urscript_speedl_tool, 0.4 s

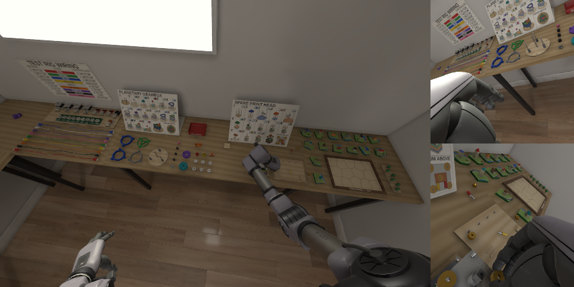R 316 855 376, -1 100 1, 100 1 6, 10, tips 15 35 125, 22 60 125, 5 58 125, -12 43 56, -28 40 50. L -380 690 -34, 0 100 0, 47 0 -88, 96, tips 15 12 123, 26 -105 124, 5 -106 125, -16 -106 122, -40 -102 103. Base. Head -28 58. Camera 961, 0 85 53, 100 0 0

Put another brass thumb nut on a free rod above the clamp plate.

speedl(in_tool([0.003, 0.003, 0.003, -0.01, 0.01, 1.08]), a=5) # right
rq_move(255) # right
set_thumb([0.000, 0.000, 0.000]) # right
set_index([0.000, 0.000, 0.000]) # right
set_middle([0.000, 0.000, 0.000]) # right
set_ring([0.000, 0.000, 0.000]) # right
set_little([0.000, 0.000, 0.000]) # right
speedl(in_tool([0.000, 0.000, 0.000, 0.00, 0.00, 0.00]), a=5) # left
rq_move(0) # left
set_thumb([0.000, 0.000, 0.000]) # left
set_index([0.000, 0.000, 0.000]) # left
set_middle([0.000, 0.000, 0.000]) # left
set_ring([0.000, 0.000, 0.000]) # left
set_little([0.000, 0.000, 0.000]) # left
set_base([0.000, 0.000, 0.000])
set_head([0.00, 0.00])
